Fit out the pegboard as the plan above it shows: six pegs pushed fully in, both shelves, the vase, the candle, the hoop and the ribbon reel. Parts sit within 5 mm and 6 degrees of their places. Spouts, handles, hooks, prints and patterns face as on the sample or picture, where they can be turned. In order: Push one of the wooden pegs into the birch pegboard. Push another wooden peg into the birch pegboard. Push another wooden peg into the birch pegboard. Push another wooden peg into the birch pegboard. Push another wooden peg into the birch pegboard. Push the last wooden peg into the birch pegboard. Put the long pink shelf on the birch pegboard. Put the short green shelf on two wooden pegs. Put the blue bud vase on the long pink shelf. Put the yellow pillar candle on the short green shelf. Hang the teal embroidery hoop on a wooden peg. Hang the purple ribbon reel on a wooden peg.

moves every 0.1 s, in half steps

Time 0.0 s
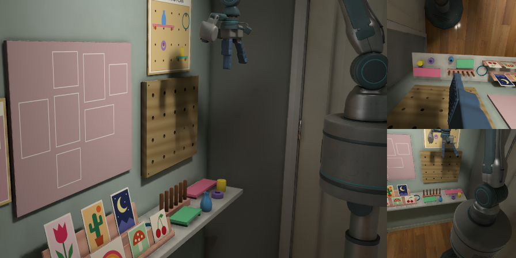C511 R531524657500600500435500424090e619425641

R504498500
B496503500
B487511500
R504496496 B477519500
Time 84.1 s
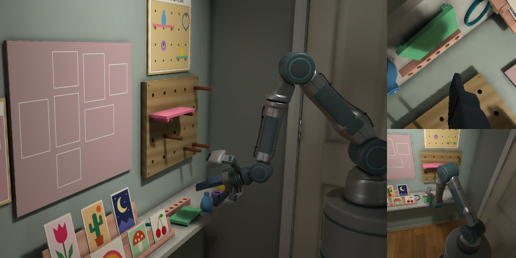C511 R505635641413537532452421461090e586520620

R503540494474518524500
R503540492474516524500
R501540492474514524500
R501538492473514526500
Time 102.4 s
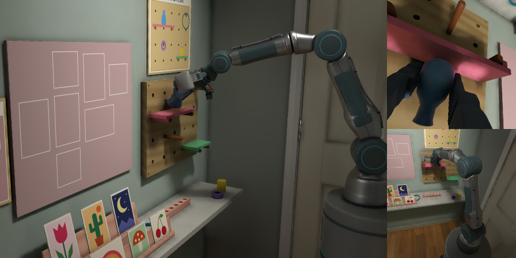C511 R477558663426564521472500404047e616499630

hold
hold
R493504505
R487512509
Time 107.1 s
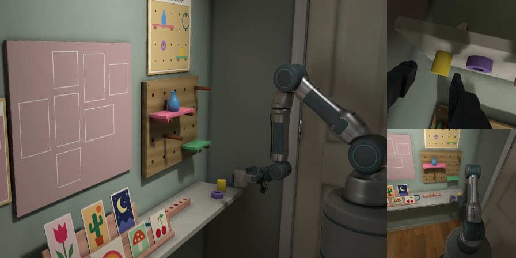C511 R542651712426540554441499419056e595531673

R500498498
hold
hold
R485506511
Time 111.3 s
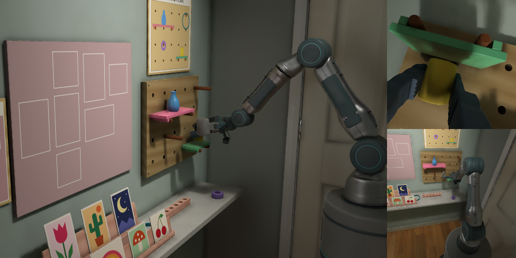C511 R500599714422540548447500415039e609506649

R487516509
R489520509
R498514502
R502506498500500500500
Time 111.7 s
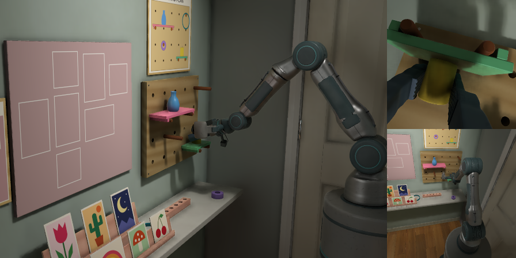C511 R497603715422540548447500415039e606509651

R502500498
hold
hold
R502500500498500500515
hold
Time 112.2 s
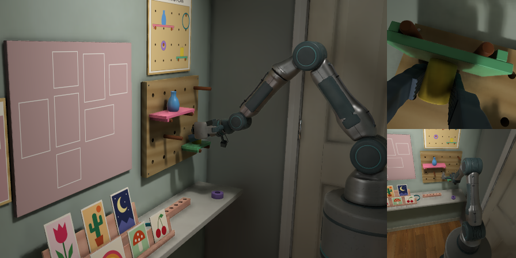C511 R497603715422540548447500415039e606509651

hold
R502498500500500500500
hold
hold
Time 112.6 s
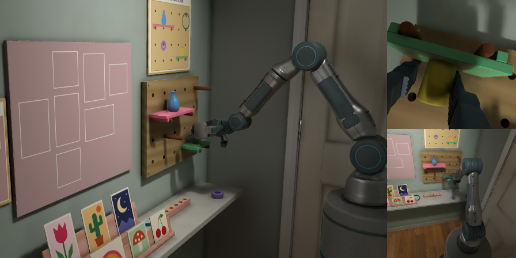C511 R497603715422540548447500415054e606509651

R500496496
R499494492
R509490485
R532486477
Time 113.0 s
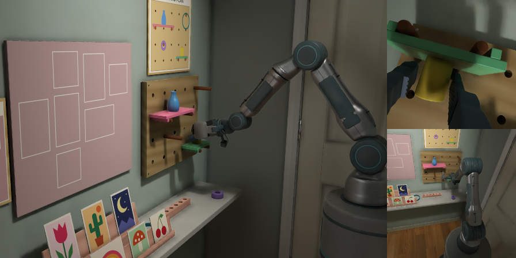C511 R498602713422540548447500415054e606508650

R558484465500500498500
R575482449500498496500
R569494434501492488500
R539516425502484478500
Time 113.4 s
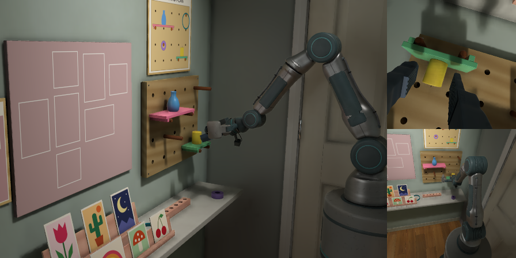C511 R511601702423544546450503413054e616501644

R511534423501480470500
R499540422501476468500
R499538424501474468500
R499538426503474470500
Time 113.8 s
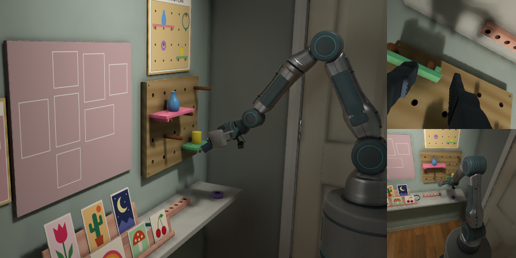C511 R511609687428560534467514406054e617500639

R493536429503474470500
R487538430501474470500
R484536434501472470477
R480536438501472472500
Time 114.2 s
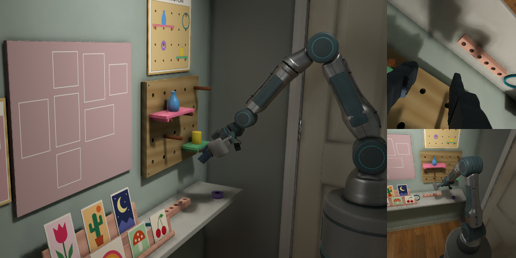C511 R508617673437574522489520403054e613501637

R474534439502472474500
R470536439502472474500
R466534438500470474500
R466534440500470474500
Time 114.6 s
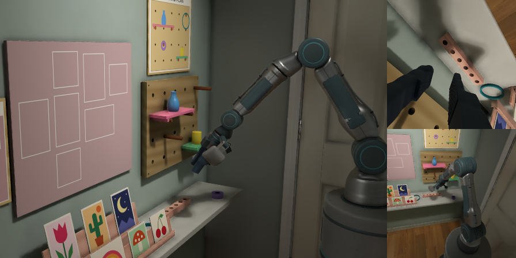C511 R501625661449585512513521403031e605506636

R467534443500470476500
R469534445500470476500
R469534445500468476500
R467534445500468478500
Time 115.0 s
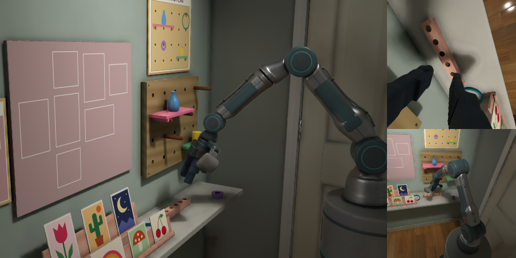C511 R494633650463593503538518409031e594513634

R467534445500468478500
R467534445500468480500
R467534445500466480500
R465536442498466480500
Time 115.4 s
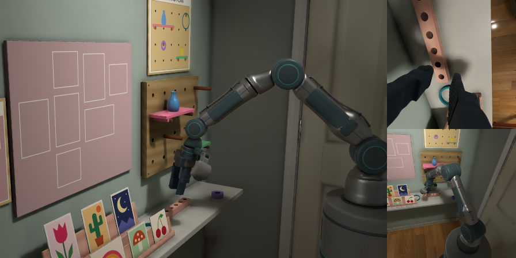C511 R487641638478597496560510421031e582524631

R465536442498466482500
R465536442498466482500
R465534444498466484500
R463536442497466486500
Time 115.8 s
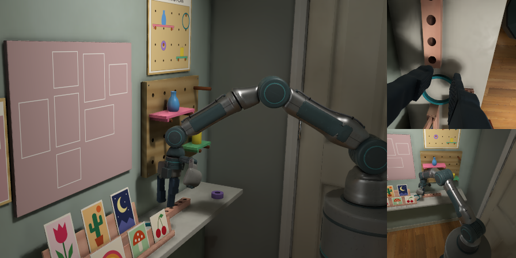C511 R479649626493599491578500438031e570540628

R462538440497464488500
R462538440497464488500
R465534446499466492500
R472526457498474496500
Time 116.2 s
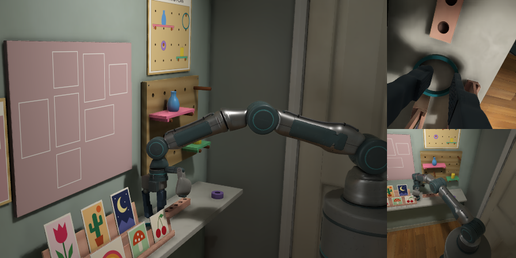C511 R471657615504599489591492459031e560561622

R483514470498482500500
hold
hold
R502496500
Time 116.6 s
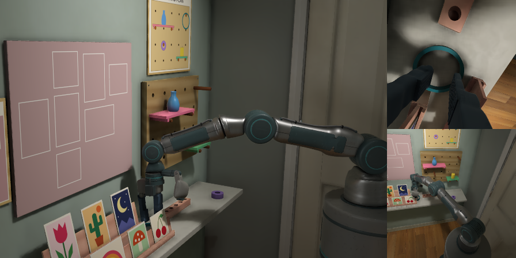C511 R469659612505599489593492464031e558569620

hold
hold
R504512500
R504528500
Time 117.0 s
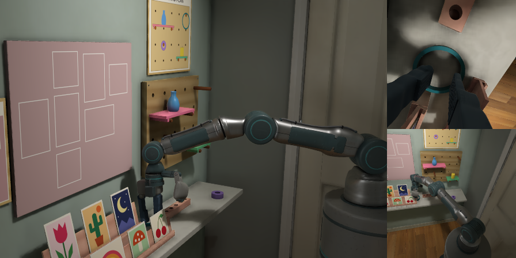C511 R469661612504599489593492464031e558570620

R504534500
R504526500500500500524
R506512501
R506502499
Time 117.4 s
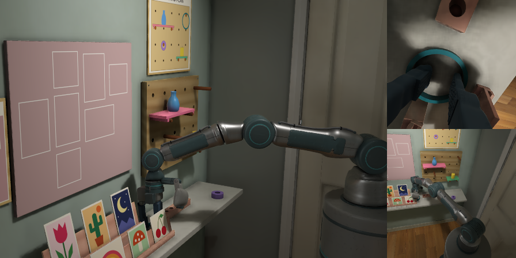C511 R469666612505599489593492464041e557573620

R506496499
R508496499
R508496499
R508492499
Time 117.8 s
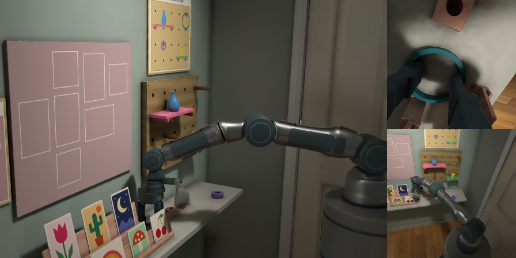C511 R470666612505599489593492464047e558572620

R510478505
R511462513
R510452517
R511456515
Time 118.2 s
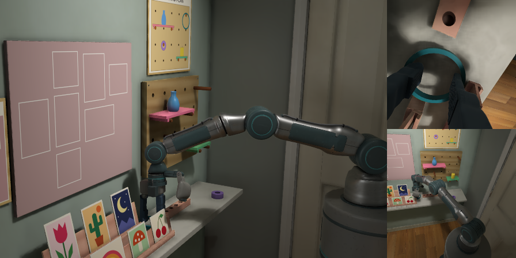C511 R471659614504599489593492464047e559566621

R507470509
hold
hold
hold
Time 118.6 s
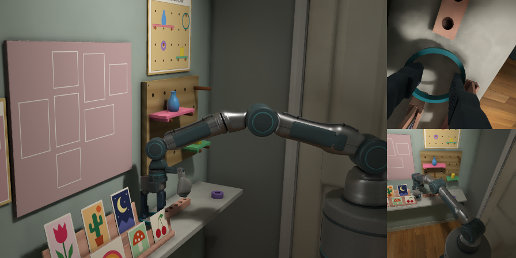C511 R472657615505599489593492464047e560563622

hold
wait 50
R515480515
R527464533
R551448539502506504500
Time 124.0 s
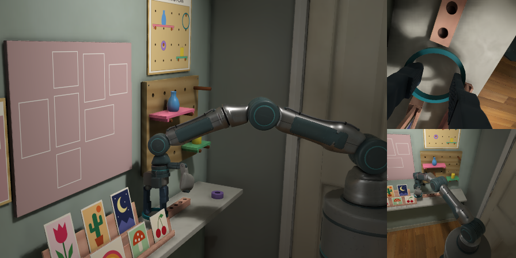C511 R475653619504599489593492464047e561558623

R567446533503510506500
R567442535507518511500
R556442544508526517500
R543442550510530521500
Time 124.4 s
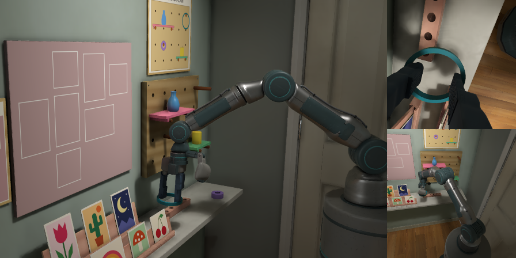C511 R487642627493600494587503450047e574534626

R537440554508530523500
R531442555508530525500
R531442557505530527500
R531442555505528527500
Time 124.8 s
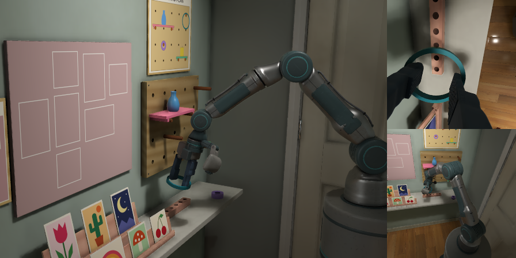C511 R493630638474597502572520434047e588517628

R531440555503526528500
R529442555501526528500
R529442555501526530500
R529442555501526530500
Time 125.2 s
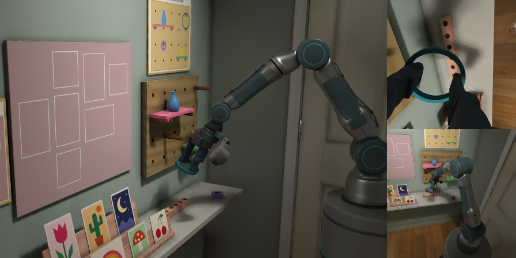C511 R499619649455589509552535422047e603506630

R529440553499524532500
R529442553497524532500
R531442553497524532500
R529442553497522532500
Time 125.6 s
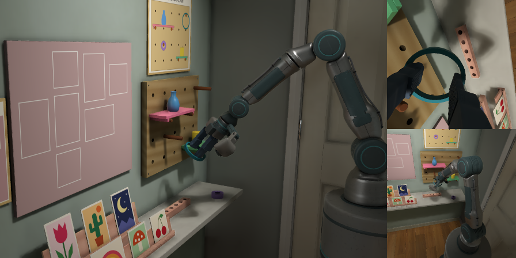C511 R504607660438577517529542414047e616499631

R529442553495522532500
R529444551495520532500
R529444551495520532500
R527446551495518532500
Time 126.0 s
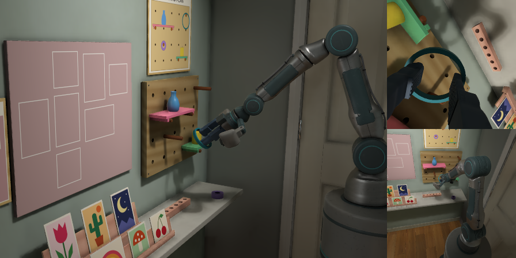C511 R510596670425562524507543410047e627495632

R527446553493516533500
R525444553493516533500
R525444553493516533500
R521444552493514533500
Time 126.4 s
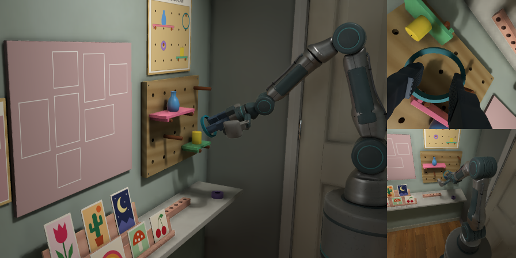C511 R515585681416545529488537408047e634493632

R519444554491514533500
R517444556491512533500
R515444558493512535500
R515444558493510535500
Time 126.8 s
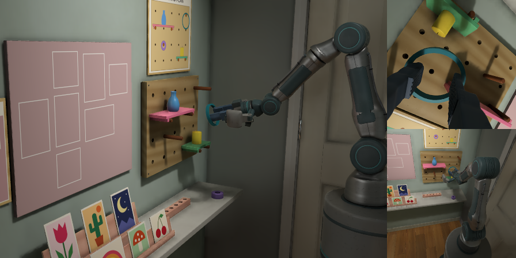C511 R518574693410526534472526407047e636493634

R513444557491508535500
R512442559491506535500
R512442559492504537500
R513442557492502537500
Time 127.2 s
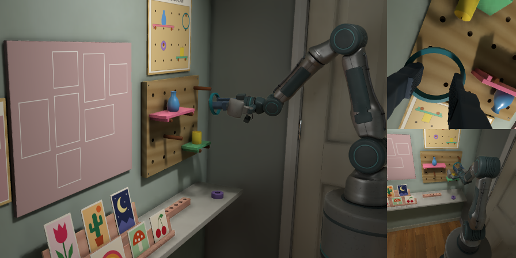C511 R520563705407505536465512407047e635494638

R511444555493500535500
R498456546496500526500
R484474537498500516500
R484486519499500508500
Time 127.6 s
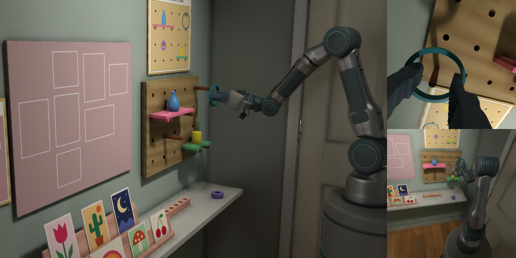C511 R518555714407491536464503407047e632496644

hold
hold
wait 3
R500498498
hold
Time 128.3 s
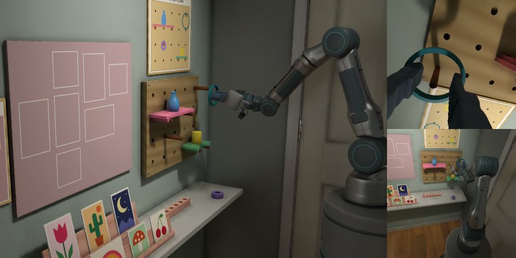C511 R518555714407491536464502407047e631496645

hold
R502498498
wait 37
R488498503
R475498510
R462498516
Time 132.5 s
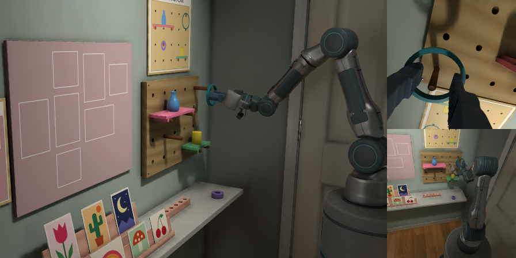C511 R515555715407491536464502407047e629497646

R462496518
R462498518
R464498517
R477506512
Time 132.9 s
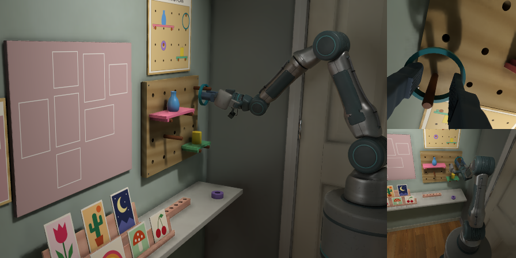C511 R507556719407491536464502407047e623500650

R489510505
R500508500
hold
hold
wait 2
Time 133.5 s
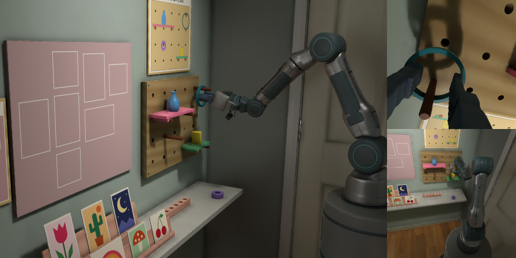C511 R506557720407491536464502407047e622501651

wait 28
R502498498500500500487
hold
hold
hold
